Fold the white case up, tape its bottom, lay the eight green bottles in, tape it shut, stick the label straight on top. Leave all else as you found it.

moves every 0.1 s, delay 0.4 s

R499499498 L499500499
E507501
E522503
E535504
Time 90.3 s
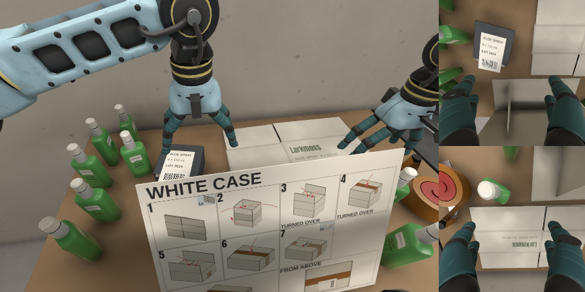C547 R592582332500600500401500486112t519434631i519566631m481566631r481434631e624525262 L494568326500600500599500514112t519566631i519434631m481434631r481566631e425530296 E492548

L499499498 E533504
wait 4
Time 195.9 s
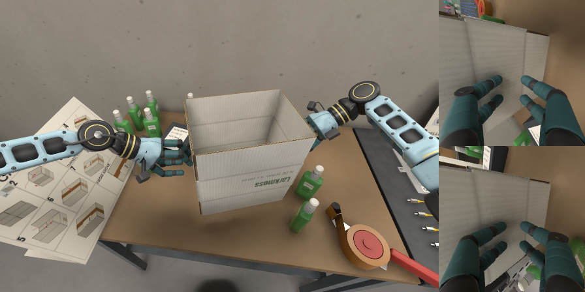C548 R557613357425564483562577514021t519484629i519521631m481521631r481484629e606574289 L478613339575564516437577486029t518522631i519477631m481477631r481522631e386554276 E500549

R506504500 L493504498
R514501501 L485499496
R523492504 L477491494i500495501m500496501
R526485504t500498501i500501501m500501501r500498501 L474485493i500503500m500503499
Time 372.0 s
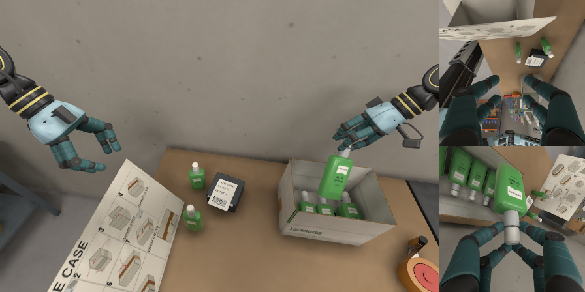C548 R587597347444583502421447470018t519483630i519517631m481505630r481495630e623564270 L440582322548587487525500597038t519527631i519473632m481473631r481527631e379549262 E500549

hold
hold
R499499498
hold
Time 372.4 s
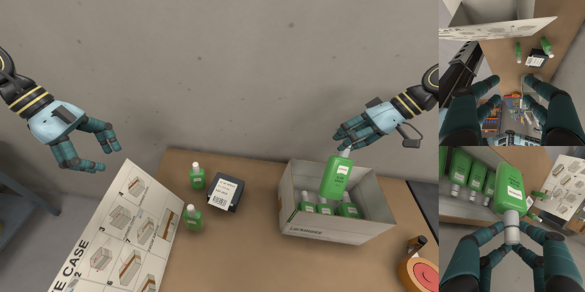C548 R587597347444583501421447470018t519483630i519517631m481505630r481495630e623564271 L440582322548587487525500597038t519527631i519473632m481473631r481527631e379549262 E500549

hold
hold
R499522498
R498544497
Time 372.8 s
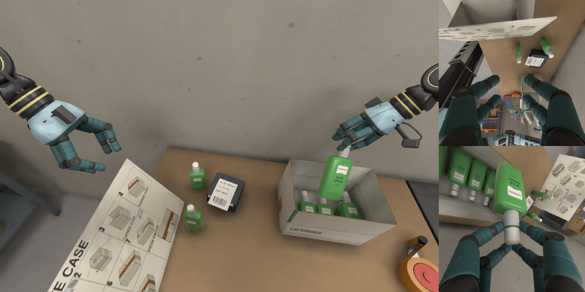C548 R587597347444583502421447470018t519483630i519517631m481505630r481495630e623564271 L440582322548587487525500597038t519527631i519473632m481473631r481527631e379549262 E500549

R496563495
R495566494
R493567492e496517497
R492565491
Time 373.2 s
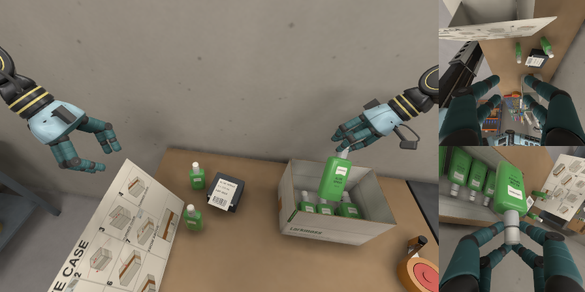C548 R586600347444583501421447470018t519483630i519517631m481505630r481495630e623564271 L440582322548587487525500597038t519527631i519473632m481473631r481527631e379549262 E500549

R489559490
R488551489
R489540490
R491530493500501500500
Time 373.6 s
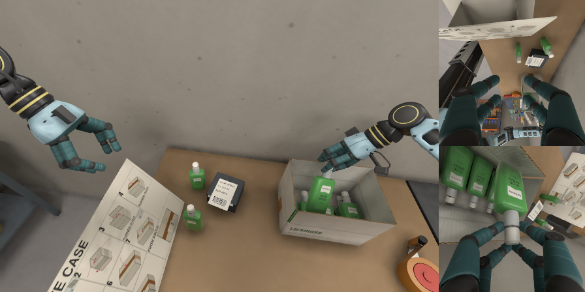C548 R584623346443582501421446470018t519483630i519517631m481505630r481495630e622570269 L440582322548587487525500597038t519527631i519473632m481473631r481527631e379549262 E500549

R494522502501505501500
R494518511502509503500
R495517516503513504500
R494516516504515504500
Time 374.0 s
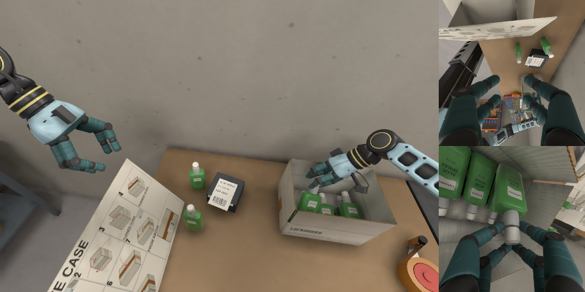C548 R581642342444583501421446470018t519483630i519517631m481505630r481495630e620577268 L440582322548587487525500597038t519527631i519473632m481473631r481527631e379549262 E500549

R494517514505516503500
R494520512506517502500
R495521510506518501500
R496523508506518500500
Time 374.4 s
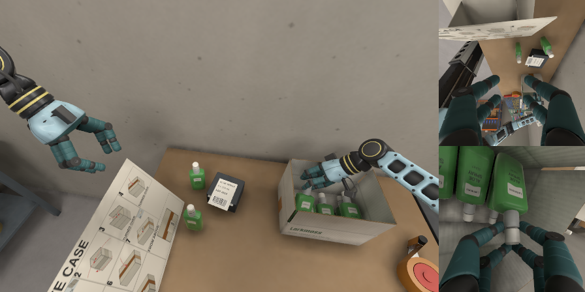C548 R579648347441580509420444477018t519483630i519517631m481505630r481495630e618580268 L440582322548587487525500597038t519527631i519473632m481473631r481527631e379549262 E500549

R496524506503517498500
R496526505499515497500e494507503
R496527503497513496500e493506507
R497526502496512495500
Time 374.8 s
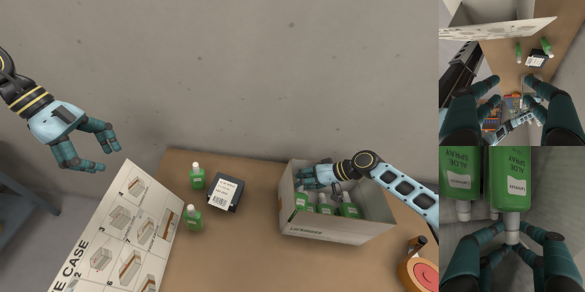C548 R577655352443578525418443490017t519483630i519516631m481505630r481495630e617584267 L440582322548587487525500597038t519527631i519473632m481473631r481527631e379549262 E500549

R498518500
hold
hold
R501499499
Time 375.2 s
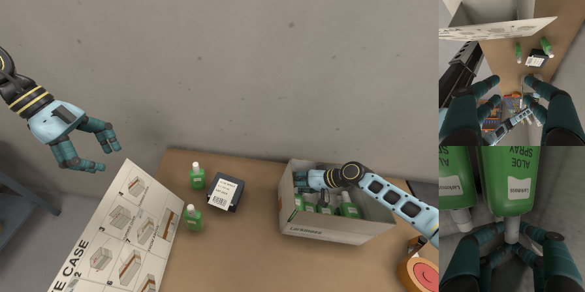C548 R576665354452581534416447506015t519484630i519515630m481505630r481495630e615587267 L440582322548587487525500597038t519527631i519473632m481473631r481527631e380549262 E500549

hold
R500499499
hold
hold
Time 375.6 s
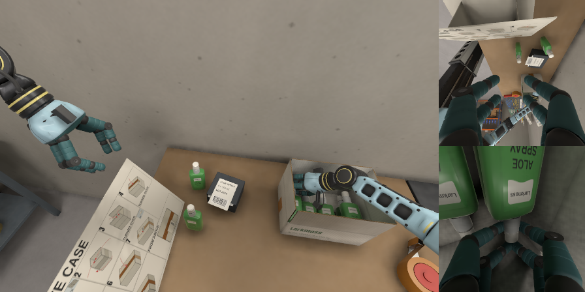C548 R575668354455582535415449510014t519485629i519514630m481505630r481495630e614587268 L440582322548587487525500597038t519527631i519473632m481473631r481527631e380549262 E500549

hold
Rt500515494i500473486m500475485r500525484
Rt500507497i500488495m500489494r500511494
Rt500500499i500500499m500501500r500499500
Rt500498500i500502500m500504500r500496500
Rt500497500i500503500m500506500r500494500
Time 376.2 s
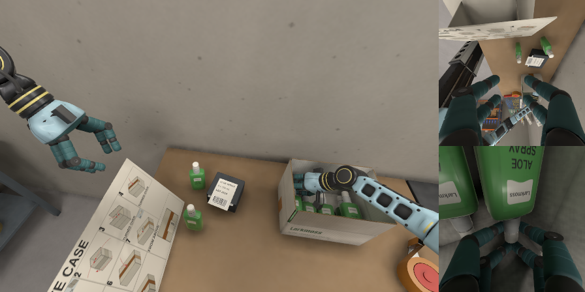C548 R575668354455582535415449510014t519484630i519515630m481505630r481495630e614587268 L440582322548587487525500597038t519527631i519473632m481473631r481527631e380549262 E500549

Rt500486500i500513499m500521500r500478500
Rt499482501i500516500m500521501r500478501
Rt499487501i500510500
Rt500499501i500503500m500508500
R500500499t500504500r500498500
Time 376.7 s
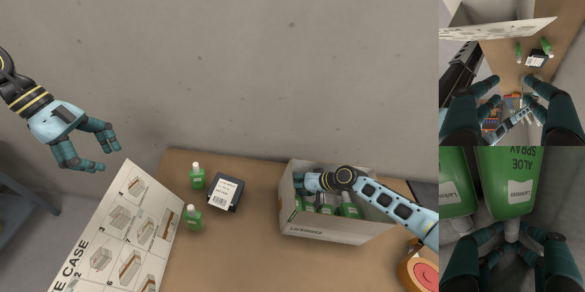C548 R575668354455582535415449510024t519480630i519519631m481510630r481490631e614587268 L440582322548587487525500597038t519527631i519473632m481473631r481527631e380549262 E500549

R500499499t500504500
R504493496t500502500
R508484493
R514470489500501500500
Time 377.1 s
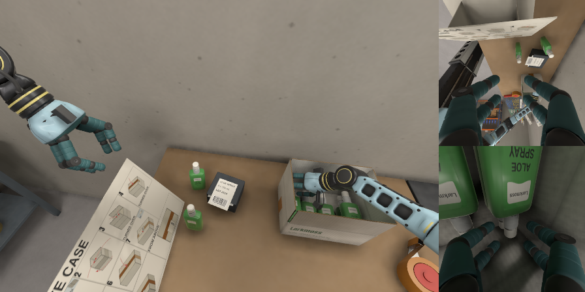C548 R575668354455582535415449510048t519467631i519531631m481529631r481470631e614587268 L440582322548587487525500597038t519527631i519473632m481473631r481527631e380549262 E500549

R516457487
R514443488
R509434491
R505435495
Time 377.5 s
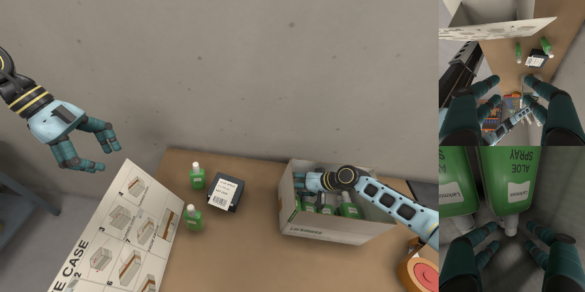C548 R577665353455582535415449510045t519470631i519530631m481530631r481470631e617584265 L440582322548586487525500597038t519527631i519473632m481473631r481527631e380549262 E500549

R502444497
R500451499
R498452500
R481457502
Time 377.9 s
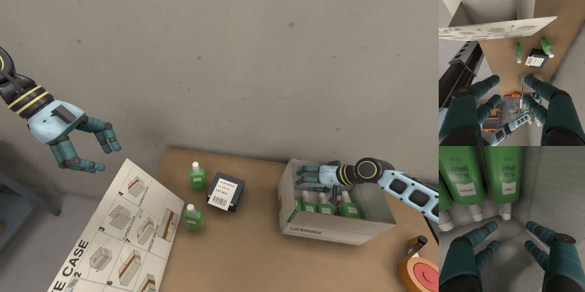C548 R581645349455582536415449511045t519470631i519530631m481530631r481470631e625572260 L440582322548586487525500597038t519527631i519473632m481473631r481527631e379549263 E500549

R459463506
R437476509502499498500
R427486511504498495500e481521535
R424494511506498492500
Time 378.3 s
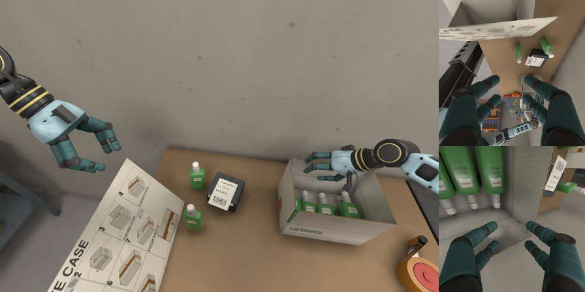C548 R582628349455582536415449511045t519470631i519530631m481530631r481470631e628566258 L440582323548586487525500597038t519527631i519473632m481473631r481527631e380549263 E500549

R423498511507497490500
R424501511508497490500
R424503511509497489500
R424505510508498489500
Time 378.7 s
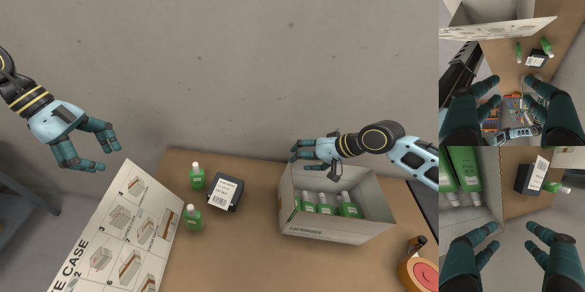C548 R561620353458583537413452508045t519470631i519530631m481530631r481470631e622572268 L440582323548587487525500597038t519527631i519473632m481473631r481527631e379549263 E500549

R424507510508498488500
R424510510507497488500
R425513510507497487500
R425515510508497487500
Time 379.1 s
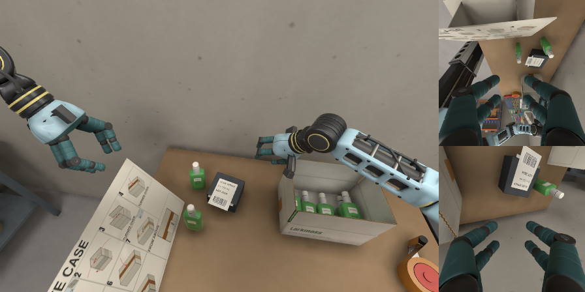C548 R535621357467584543407463501045t519470631i519530631m481530631r481470631e607581283 L440582322548587487525500597038t519527631i519473632m481473631r481527631e380549262 E500549

R426518510508497486500
R429525509508496484500
R435531507508496483500
R454526504506497487500
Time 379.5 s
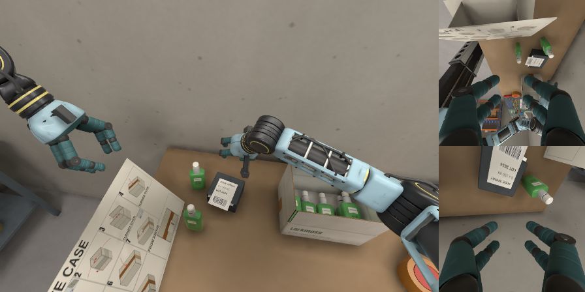C548 R509625361478585549403477496045t519470631i519530631m481530631r481470631e584585296 L440582322548587487525500597038t519527631i519473632m481473631r481527631e380549262 E500549

R476515501
R494505499501499498500
hold
hold
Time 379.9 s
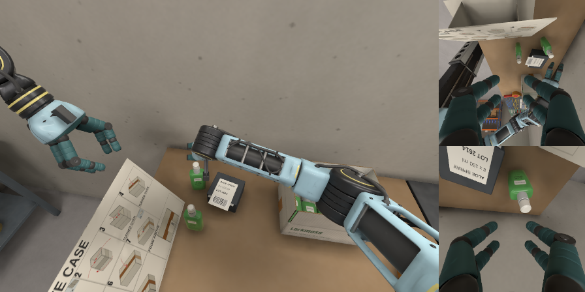C548 R486633365492583555400496491045t519470631i519530631m481530631r481470631e556584300 L441582322548587487525500597038t519527631i519473632m481473631r481527631e380549262 E500549

hold
hold
R501519500
R503535501
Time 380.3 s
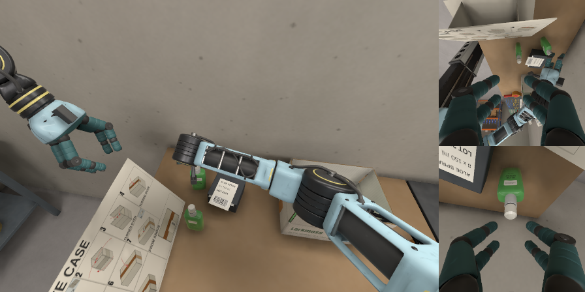C548 R482635365494582557401500490045t519470631i519530631m481530631r481470631e554584300 L441582322548587487525500597038t519527631i519473632m481473631r481527631e380549263 E500549

R504538501
R503525500
R502511499
hold
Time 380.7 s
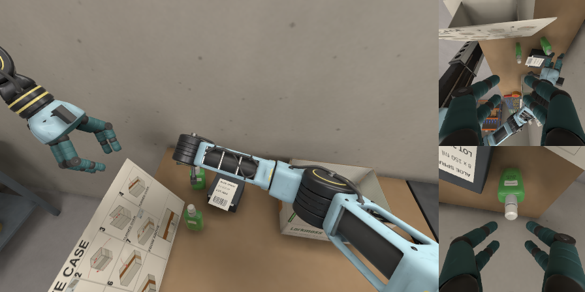C548 R482639366494582557401500490045t519470631i519530631m481530631r481470631e553586299 L441582322549586487525500597038t519527631i519473632m481473631r481527631e380549262 E500549

hold
hold
hold
hold
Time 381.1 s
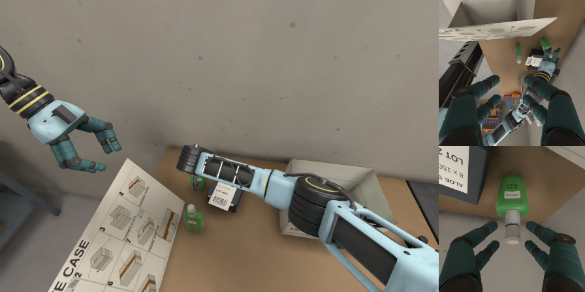C548 R482647366494582557401500490045t519470631i519530631m481530631r481470631e551588297 L441582322548586487525500597038t519527631i519473632m481473631r481527631e380549262 E500549

R502499499
R503499499
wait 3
R500499498t500505500i500496500m500495500r500506499
R498499498
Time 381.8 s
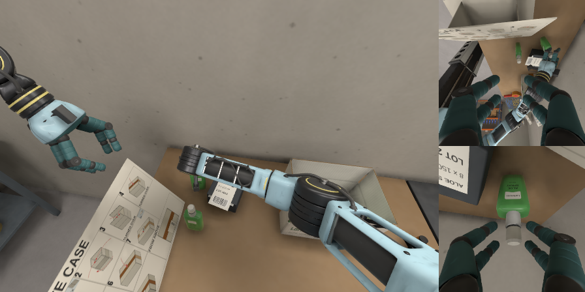C548 R483647366494582557401500490045t519470631i519530631m481530631r481470631e552588297 L441582322549586487525500597038t519527631i519473632m481473631r481527631e380549262 E500549

Rt500505500i500495500m500495500r500505500
Rt500505500i500496500m500495500r500505500
Rt500505500i500496500m500495500r500504500
Rt500505500i500496500m500495500r500505500
Rt500505500i500496500m500495500r500505500
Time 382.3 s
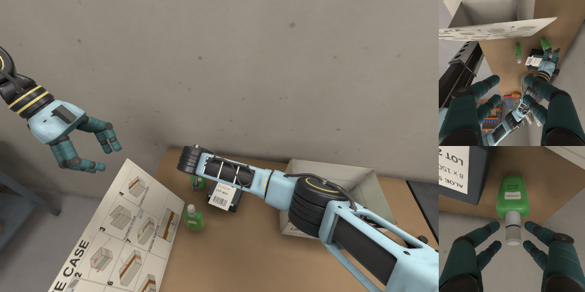C548 R482647366494582557401500490036t519475631i519527631m481526631r481475631e551588297 L441582322549586487525500597038t519527631i519473632m481473631r481527631e380549262 E500549

Rt500505500i500496500m500495500r500504500
Rt500505500i500496500m500495500r500505500
Rt500501500i500496500m500495500r500505500
Rt500499500i500501500m500495500
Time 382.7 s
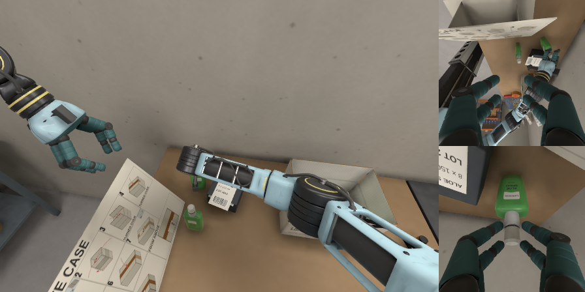C548 R482647366494582557401500490026t519481631i519522631m481520631r481481631e551588297 L441582322549586487525500597038t519527631i519473632m481473631r481527631e380549262 E500549

Rm500495500r500505500
Rm500495500r500505500
Rm500495500
Rm500495500r500505500
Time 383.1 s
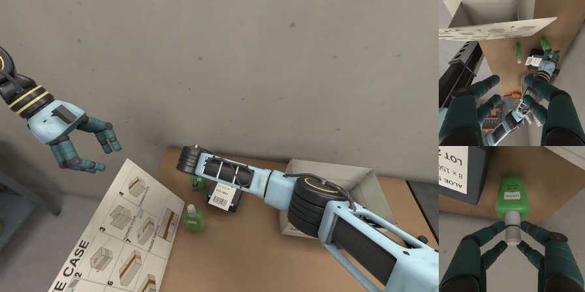C548 R482647366494582557401500490023t519482632i519520631m481514631r481486631e551588297 L441582322549586487525500597038t519527631i519473632m481473631r481527631e380549262 E500549

Rm500495500r500505500
Rm500495500r500505500
Rt500503499i500497499m500498499r500502499
Rt500507498i500491498m500493496r500507496
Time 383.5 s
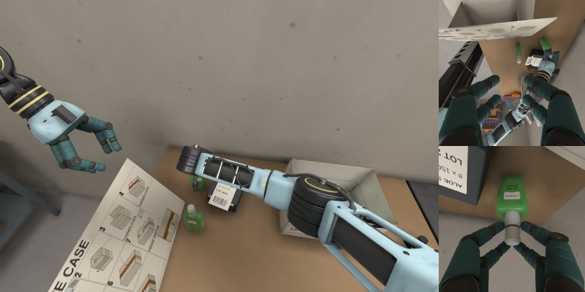C548 R482647366494582557401500490024t519482631i519522631m481509631r481491631e551588297 L441582322549586487525500597038t519527631i519473632m481473631r481527631e380549262 E500549

Rt500509497i500488496m500490494r500510494
Ri500489497
Rt500510496i500485495m500487493r500513493
R501498499t500516493i500475490m500478487r500522487
R501496499t500521490i500468484m500472481r500528481
R501492499m500471481r500528481
R501486499e502493505
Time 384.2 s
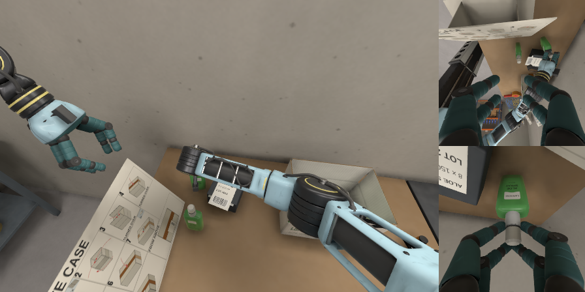C548 R482647366494582557401500490020t519484631i519520631m481506630r481494630e551588297 L441582322549586487525500597038t519527631i519473632m481473631r481527631e380549262 E500549

R502476499r500528481
R504463498500501500500
R515450495495502499500
R529440493490504499500
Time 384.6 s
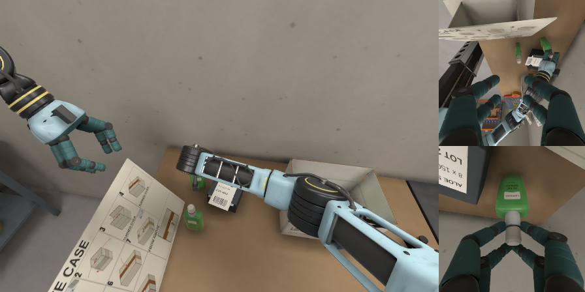C548 R482647366494582557401500490018t519485630i519519630m481505630r481495630e551587297 L441582322549586487525500597038t519527631i519473632m481473631r481527631e380549262 E500549

R545439490485505499500
R556444488483506499500
R564451486483506499500
R568457485483507499500
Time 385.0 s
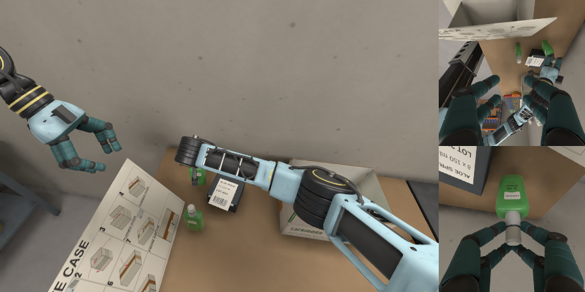C548 R485633365495583555400500491018t519485630i519519630m481505630r481495630e558582301 L441582322549586487525500597038t519527631i519473632m481473631r481527631e380549262 E500549

R571462485483506499500e544485499
R573466484483506499500e545486495
R575469484484506500500e549479493
R576471483484506500500e552472490
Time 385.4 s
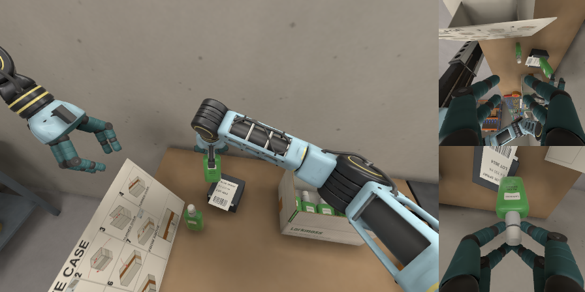C548 R503615361498592539400499498018t519485630i519519630m481505630r481495630e572578303 L441582322549586487525500597038t519527631i519473632m481473631r481527631e380549262 E500549

R577474483484506500500e554462487
R578476483484506500500e551463482
R578479483484506501500e546467478
R578481482485505502500e542471474
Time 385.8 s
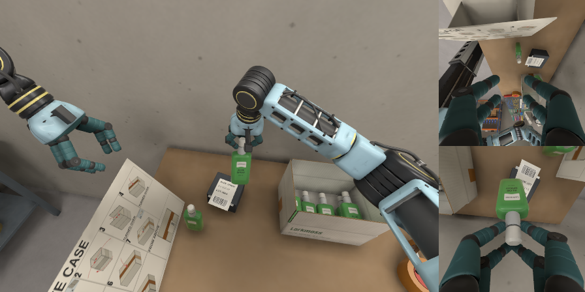C548 R524605357500597524400500504018t519485630i519519630m481505630r481495630e585574302 L441582322549586487525500597038t519527631i519473632m481473631r481527631e380549262 E500549

R579485482488504502500e540477469
R579489481492503501500e537482466
R579497481495502500500
R574504481
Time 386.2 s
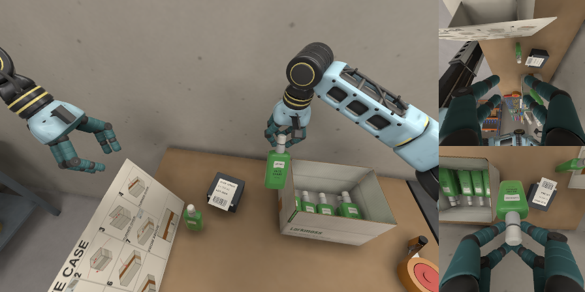C548 R553596350501600504401500511018t518485630i519519630m481505630r481495630e607560293 L440582322549586487525500597038t519527631i519473632m481473631r481527631e380549262 E500549

R552506486
R527504492
hold
Ri500468483
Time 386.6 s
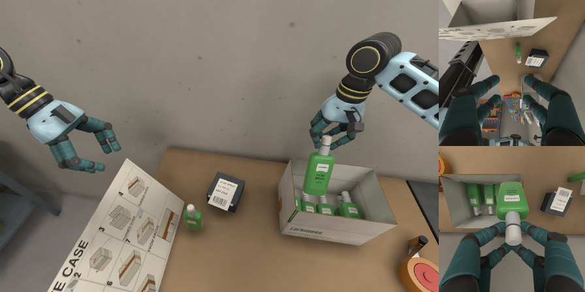C548 R580593344499600496401500514018t518485630i519519630m481505630r481495630e619555280 L440581322549586487525500597038t519527631i519473632m481473631r481527631e380549262 E500549

hold
hold
hold
hold
